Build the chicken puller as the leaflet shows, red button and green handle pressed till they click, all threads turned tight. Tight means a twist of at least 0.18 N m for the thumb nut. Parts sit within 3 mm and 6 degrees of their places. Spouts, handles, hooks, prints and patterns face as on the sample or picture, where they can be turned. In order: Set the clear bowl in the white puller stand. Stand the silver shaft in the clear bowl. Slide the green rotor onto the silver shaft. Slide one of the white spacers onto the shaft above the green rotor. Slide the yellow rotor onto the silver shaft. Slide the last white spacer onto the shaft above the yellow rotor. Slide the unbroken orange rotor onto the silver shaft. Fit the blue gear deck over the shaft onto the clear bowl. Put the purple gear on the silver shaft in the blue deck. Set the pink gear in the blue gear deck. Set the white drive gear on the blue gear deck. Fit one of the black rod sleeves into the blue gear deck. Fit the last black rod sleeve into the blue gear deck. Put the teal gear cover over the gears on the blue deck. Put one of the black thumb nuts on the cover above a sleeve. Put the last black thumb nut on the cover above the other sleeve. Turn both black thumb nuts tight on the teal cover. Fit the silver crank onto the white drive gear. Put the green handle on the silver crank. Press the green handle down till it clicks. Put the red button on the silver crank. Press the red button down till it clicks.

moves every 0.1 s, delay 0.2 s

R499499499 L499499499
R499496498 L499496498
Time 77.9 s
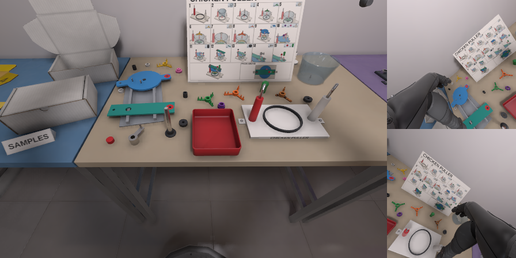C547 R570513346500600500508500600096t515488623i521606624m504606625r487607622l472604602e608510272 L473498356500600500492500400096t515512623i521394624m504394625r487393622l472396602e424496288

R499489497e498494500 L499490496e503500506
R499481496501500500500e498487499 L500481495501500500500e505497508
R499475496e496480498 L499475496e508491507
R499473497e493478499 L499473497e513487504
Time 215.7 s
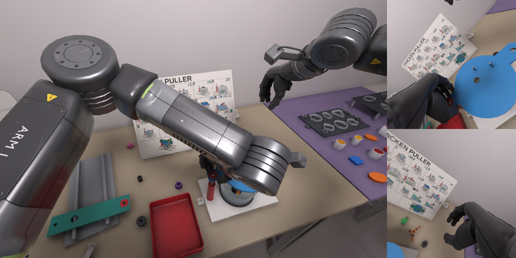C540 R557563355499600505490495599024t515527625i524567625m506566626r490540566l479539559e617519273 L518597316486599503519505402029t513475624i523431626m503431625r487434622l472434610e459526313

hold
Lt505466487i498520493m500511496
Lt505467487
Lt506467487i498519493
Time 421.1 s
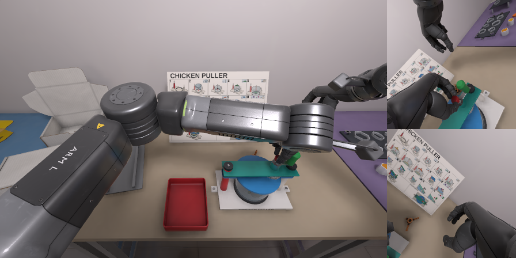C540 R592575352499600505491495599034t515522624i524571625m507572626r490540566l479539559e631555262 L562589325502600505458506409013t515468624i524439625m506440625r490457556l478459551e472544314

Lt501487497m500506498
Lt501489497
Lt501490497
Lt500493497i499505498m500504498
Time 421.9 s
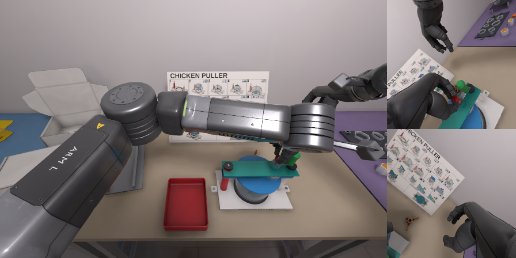C540 R592575352499600505491495599034t515522624i524571625m507572626r490540566l479539559e631555262 L563589325502600505458506409013t515468624i524440625m506440625r490457556l478459551e472544314

L498503499501500499500r499500500
L498503499t500493498m500504498r500500499
L499503500t500494499i500504499
L499503500t500493498i500505499r500500501
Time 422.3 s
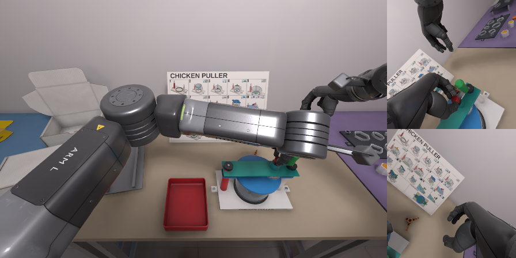C540 R592575352499600505491495599034t515522624i524571625m507572626r490540566l479539559e631555262 L563591325505600507458509410012t516467624i524439625m506440625r490457557l478459551e471545314

L499502499t501492498r499500500
Lt501493498i499503499
Lt500494498m500503499l500500501
Lt500495499i499502499m500502499r500500501
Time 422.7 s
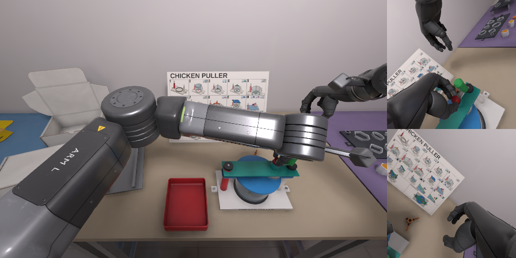C540 R592575352499600505491495599034t515522624i524571625m507572626r490540566l479539559e632555262 L563592325505600508458509410013t516468624i524440625m506441625r490457557l478459551e471546315

Lr501501502l501501502
hold
Lt500498500i500501500m500501500r500500499l501500500
L498498499t500500499i500499500m500499500l500499499
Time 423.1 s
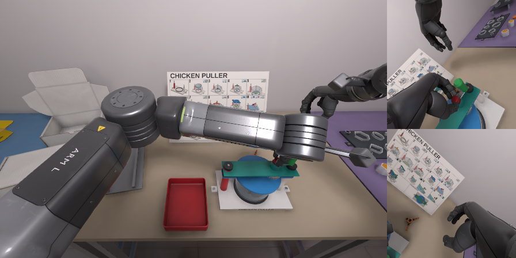C540 R592575352499600505491495599034t515522624i524571625m507572626r490540566l479539559e632555262 L563592325505600508458509410013t515468625i524440625m506440625r490458558l478459553e471546315

Lt500501499
L499498499t500502500i500498500m500498500l499500499
Lt500503500i500498500m500498500
Lt500505500i500494500m500494500r500500501l500500501
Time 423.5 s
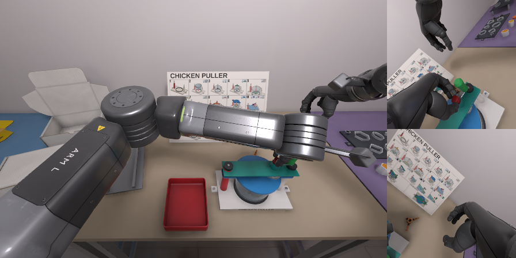C540 R592575352499600505491495599034t515522624i524571625m507572626r490540566l479539559e631555262 L562592325505600507458509410016t515469624i524438625m506439625r490458557l478459552e471546315

Lm500494500r500500503
Lr500501504l501502505
Li500498500r500501502l501501504
Lr500502504l501501502
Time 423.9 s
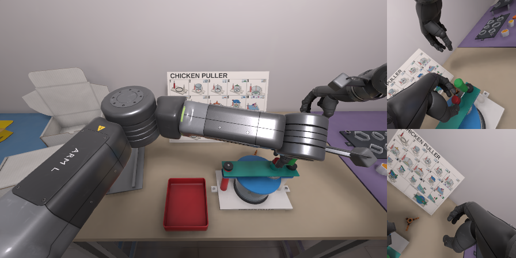C540 R592575352499600505491495599034t515522624i524571625m507572626r490540566l479539559e631555262 L563592325505600507458509410026t515474624i524433625m506433625r490458559l478459553e471546315

Lr500502504l501500502
L499497499l500500502
L499494499r500500502l500500502
L501491503r500500502l500500502
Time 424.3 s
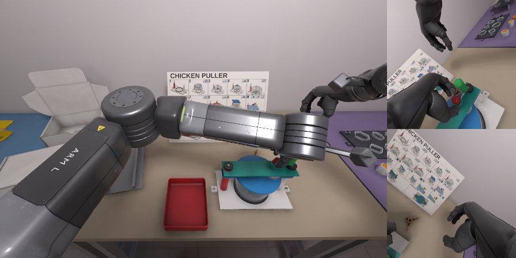C540 R592575352499600505491495599034t515522624i524571625m507572626r490540566l479539559e631555262 L563592325505600507458509410028t515474624i524432625m506432625r490460564l479460557e471546314

L503491508r500499502
L504494510
L504497510
L502500506
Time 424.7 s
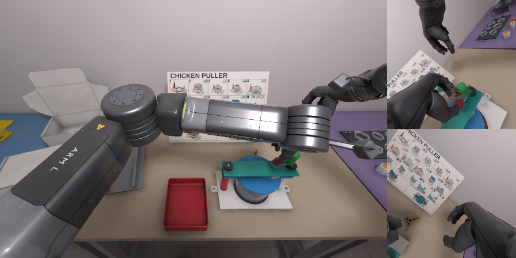C540 R592575352499600505491495599034t515522624i524571625m507572626r490540566l479539559e632555262 L564589328505600507458509410028t515474624i524432625m506432625r490460566l478460559e472545314

L500502502
L499503499
L499504499
L499505499
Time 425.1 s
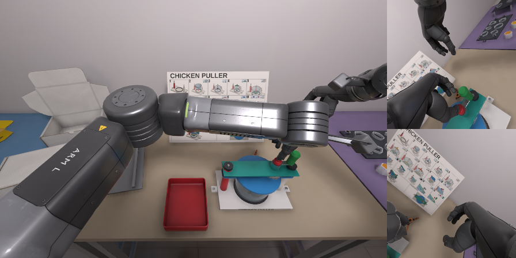C540 R592575352499600505491495599034t515522624i524571625m507572626r490540566l479539559e631555261 L565590330505600507458509410028t515474624i524432625m506432625r490460566l478460559e472545314

L498507499
L498509500t500501501
L499511500
L499512501
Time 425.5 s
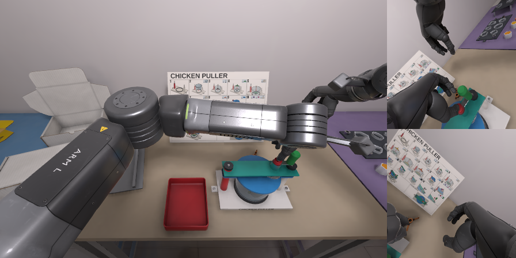C540 R592575352499600505491495599034t515522624i524571625m507572626r490540566l479539559e632555262 L565590330505600507458509410026t515473623i524432625m506432625r490460566l478460559e473546315

L499513501t500503501
hold
Lt501505502
hold
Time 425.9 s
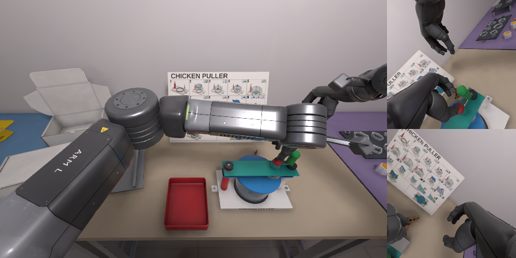C540 R592575352500600505491495599034t515522624i524571625m507572626r490540566l479539559e632555262 L566591330505600507458508410025t514472623i524432625m506432625r490460566l478460559e473547315

Lt501506502
Lt501509502i500498500m500497500
L498508501
L498503501t502510502m500498500
L499498501t501511502e501494499
L498495499
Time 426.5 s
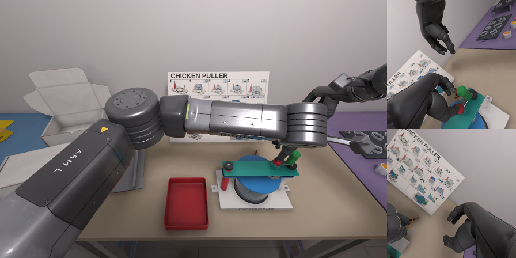C540 R592575352499600505491495599034t515522624i524571625m507572626r490540566l479539559e632555262 L565590330505600507458508410028t515473624i524430625m506430625r490460566l478460559e473547314

L496494493500500501500t501508501
L494496489498500502500t500498499
L494497487t499495499
L494499489t499494499
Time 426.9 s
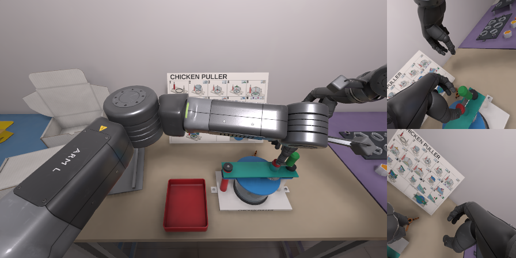C540 R592576352499600505491495599034t515522624i524571625m507572626r490540566l479539559e631555261 L564590329503600506458507409039t516483626i524430625m506429625r490460566l478460559e472546314

L495504493
L498510497
L499511498
L499507499
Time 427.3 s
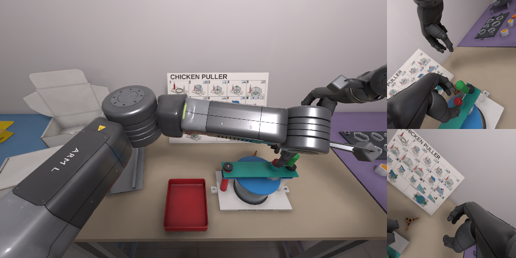C540 R592576352499600505491495599034t515522624i524571625m507572626r490540566l479539559e632555262 L563592325503600505458506409033t515477625i524430625m506429625r490460566l478460559e472547314

hold
L499500499
Lt500497499i500501500m500502500
Lt500494499i500507500m500507500
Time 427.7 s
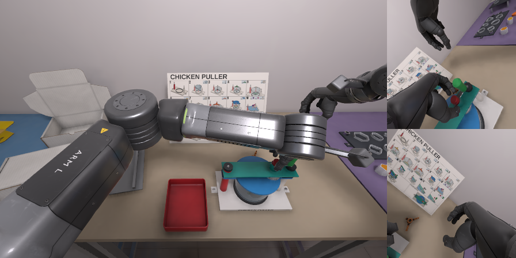C540 R592576352499600505491495599034t515522624i524571625m507572626r490540566l479539559e632555261 L563594325503600505458506409032t515477625i524430625m506429625r490460566l478460559e472548314

Lt500495500i500510500m500510500
Li500504500m500505500
Lt500497500i500504500m500504500
Lt500496500m500501500
Lt500496500m500501500
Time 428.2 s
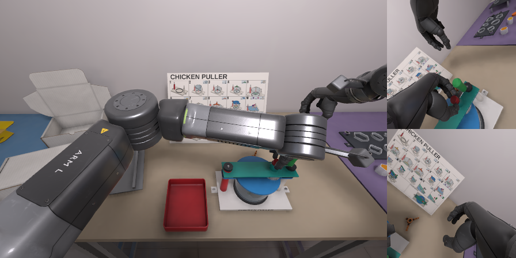C540 R592576352499600505491495599034t515522624i524571625m507572626r490540566l479539559e632555261 L563594325503600505458506409019t515472624i524438625m506438625r490460566l478460559e472548314

Lt500498499m500502499
Lt501492498i499504499m500505498r500500498l501500499
Lt501486495i498507497m500508496r500500497l501500497
Lt501485495i498507497
Lt501484495i499508497m499509497r500500497
Li499508498r500500497l501500498
Ll501500498
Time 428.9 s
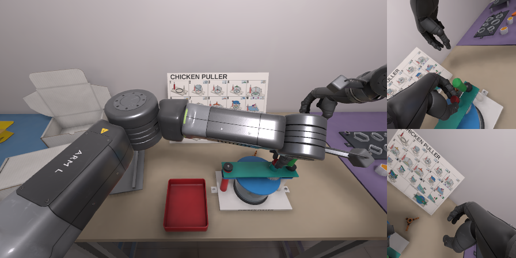C540 R592576352499600505491495599034t515522624i524571625m507572626r490540566l479539559e632555261 L563594325503600505458506409014t515468624i523440625m507439624r490460563l479460557e472548314

Lm500508497r500500497l500500498
hold
L498498499r500499497l500500498
L498497499
L499496499
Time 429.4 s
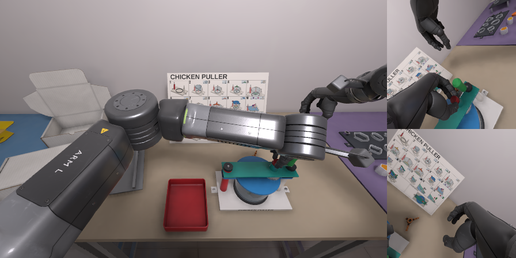C540 R592576352499600505491495599034t515522624i524571625m507572626r490540566l479539559e632555261 L563594325503600505458506409013t515468624i524440625m506440625r490460560l479460554e472548314

Lt501486496i498507498m500507497r500499498l500499498
hold
hold
Lt501487496i499506498r499499499l500499499
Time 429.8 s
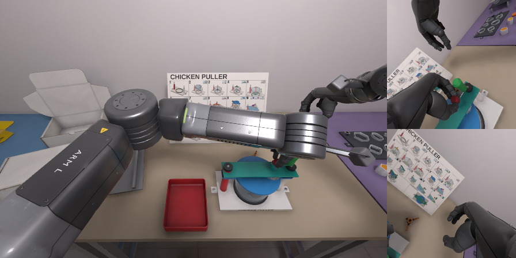C540 R592576352499600505491495599034t515522624i524571625m507572626r490540566l479539559e631555261 L563593325503600505458506409014t515468624i524440625m506440625r490459558l479460552e472547314

Lt501488497m499506498
Lt501489497i499505498r499498499l500499500
hold
Lt500490497m500505497r500499500
hold
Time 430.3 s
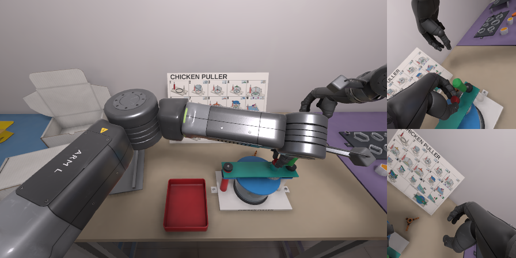C540 R592576352499600505491495599034t515522624i524571625m507572626r490540566l479539559e631555261 L563593325503600505458506409014t515469624i523440625m506440625r490458556l478458551e472547314

hold
L498499499t500487496i499506498m500506498
L498500499t501486496i499507498m500507498
Lt501485495m500507497
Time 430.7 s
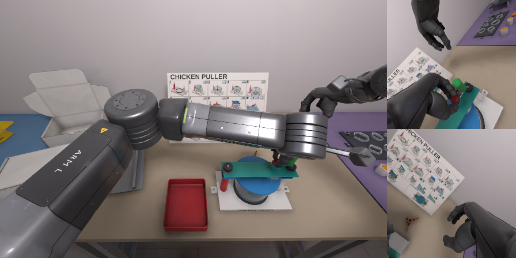C540 R592576352499600505491495599034t515522624i524571625m507572626r490540566l479539559e631555261 L563593325503600505458506409014t515469624i523440625m506440625r490457556l478458551e472547314

L499500499t501488496i499506498m500506497
Lt500496499i500502499m500502499
Lt500501500i500499500m500499500
Lt500501500m500499500
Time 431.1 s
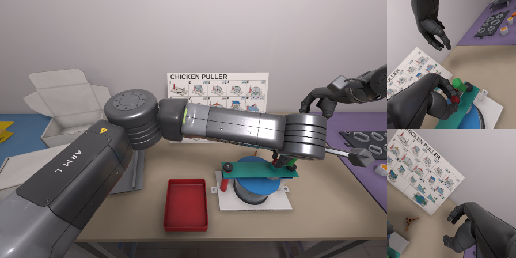C540 R592576352499600505491495599034t515522624i524571625m507572626r490540566l479539559e632555261 L563594325503600505458506409014t515468624i523440625m506440625r490457556l478458551e472548314

Lt500502500i499498500m500498500
Lt500502500i500498500m500498500
Lt500505500i500494500m500494500r500501501l500500501
Lt500504500r500502503l501502503
Lr500503504l501503504
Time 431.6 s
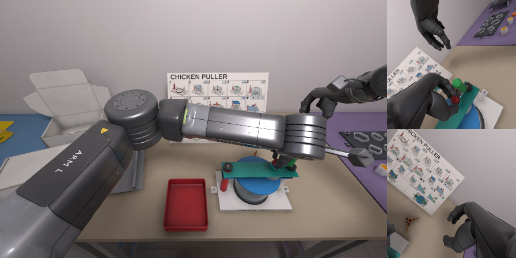C540 R592576352499600505491495599034t515522624i524571625m507572626r490540566l479539559e631555261 L563594325503600505458506409019t515471624i523437625m506437625r490457556l478458551e472548314

Lr500502506l500501503
Lr500501504l500500502
Ll500500502
Lr500500502
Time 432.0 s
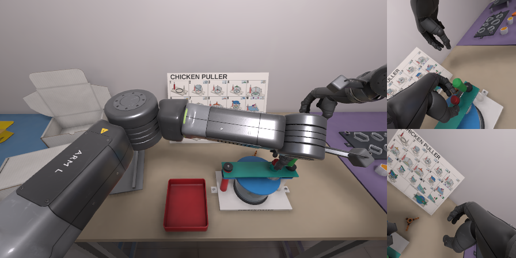C540 R592576352499600505491495599034t515522624i524571625m507572626r490540566l479539559e632555261 L563594325503600505458506409028t515475624i524432625m506432625r490460560l478460555e472548314

Lr500500502l501500502
Lr500500502
L499498499t500502500i500497500m500497500r500500502l501500502
L499489499t500504500i500496500m500496500l500500502
L500479499i500496500
Re501500499 L507471498l500501501e511480494
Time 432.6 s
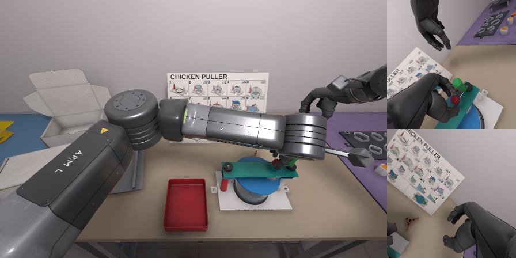C540 R592576352499600505491495599034t515522624i524571625m507572626r490540566l479539559e632555261 L563594325503600505458506409031t514476624i524431625m506430625r490460565l479460558e472547314

L516469498e518470489
Re500503500 L521479498e523477487
L521492498500500500500
L514508499
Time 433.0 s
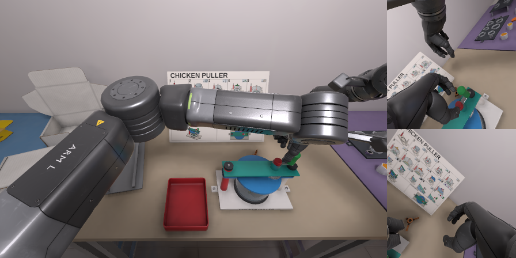C540 R592575351500600505491495599034t515522624i524571625m507572626r490540566l479539559e632554261 L566583325503600505458505409036t514479624i524428625m506428625r490460566l478461559e476539312

L504514500
L498516500
L498513499
L499509498
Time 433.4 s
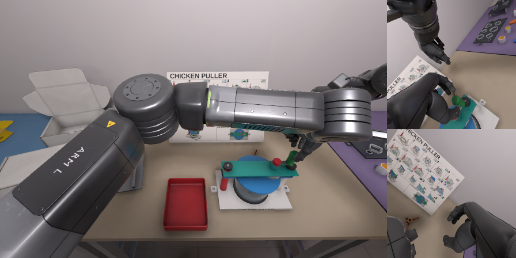C540 R592575352499600505491495599034t515522624i524571625m507572626r490540566l479539559e631555262 L572584325502600505458505409036t514479624i524428625m506428625r490460566l478461559e481539310

L499506498
L499503499
hold
hold
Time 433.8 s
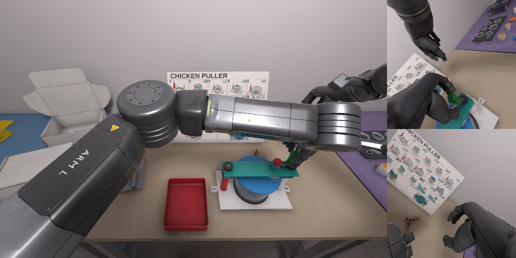C540 R592575352499600505491495599034t515522624i524571625m507572626r490540566l479539559e631555262 L573589325502600505458505409036t514479624i524428625m506428625r490460566l478461559e481541310

Lt501498500i500502500m500502500
Lt501492500i500508500m500508500
L499499499t500488500i500512500m500512500
Lt500489500i500511500m500511500
Lt500497499i500502499m500502499
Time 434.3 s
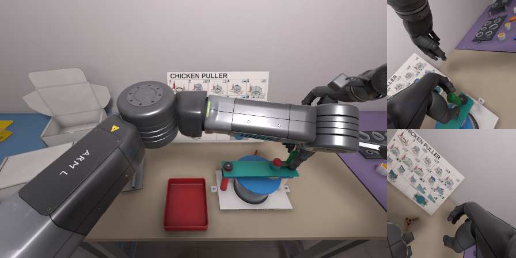C540 R592575352499600505491495599034t515522624i524571625m507572626r490540566l479539559e631555262 L572589325502600505458505409031t515476624i524430625m506430625r490460566l478461559e481542310

Lt501492497i499503498m500503497r500499498l501499498
Lt502486495i499506497m500506496r500500497
Lt502485495i499507498l501499497
Lt501486496i499507498m500507498r500500497
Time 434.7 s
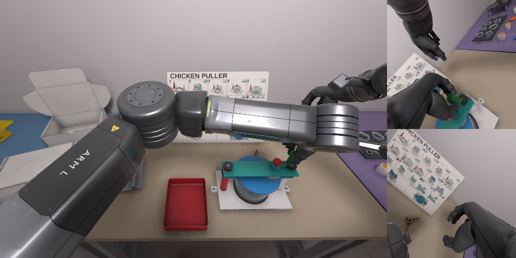C540 R592575352499600505491495599034t515522624i524571625m507572626r490540566l479539559e631555262 L572590325502600505458505409017t515470624i524437625m506437625r490460565l479461559e481542310

Lr500500497l500500498
Lr500500497l500500498
Lr500500497l500500498
hold
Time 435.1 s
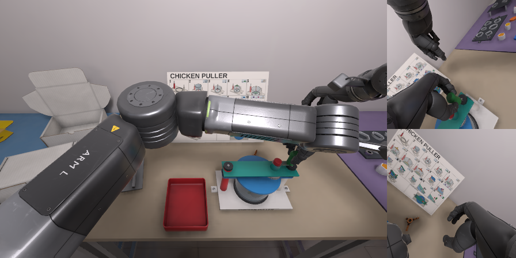C540 R592575352499600505491495599034t515522624i524571625m507572626r490540566l479539559e631555262 L573590325502600505458505409015t515468623i524438625m506438625r490460562l479460556e481542310

Lr500499497l500499498
L498497499
L498496499
L499496499r500499499l500499498
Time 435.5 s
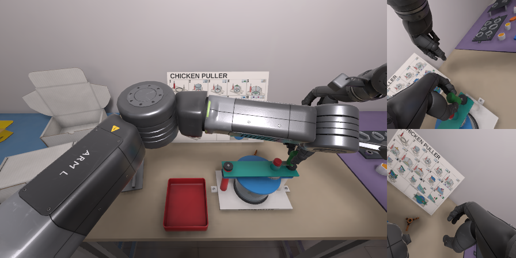C540 R592575352499600505491495599034t515522624i524571625m507572626r490540566l479539559e631555262 L572590325502600505458505409015t515468623i524438625m506438625r490459558l478460553e481542310

hold
hold
Lr499499499
hold
hold
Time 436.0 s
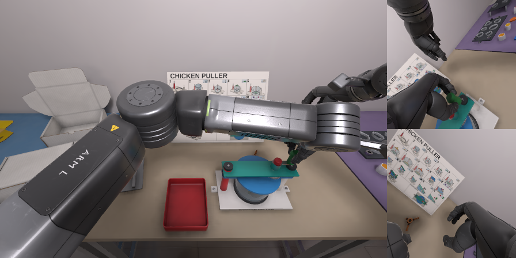C540 R592575352499600505491495599034t515522624i524571625m507572626r490540566l479539559e631555262 L572589325502600505458505409015t515468624i524438625m506438625r490458557l478458551e481541310

hold
L499500499
hold
L499500499t501490497i499505499m500505498
Lt500496499i500502499m500502499
Lt500501500i500499500m500499500
Lt500501500m500499500
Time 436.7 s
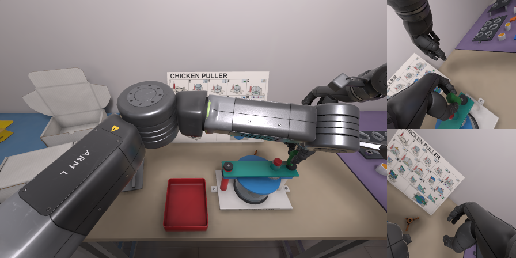C540 R592575352499600505491495599034t515522624i524571625m507572626r490540566l479539559e631555262 L573589325502600505458505409016t515468624i524438625m506438625r489458556l478458551e481542310

Lt500502500i500498500m500498500
Lt500502500i500497500m500498500
Lt500506500i500494500m500493500r500501501l500501501
Li500494500r501503503
L498499499t500505500r500501506l501502505
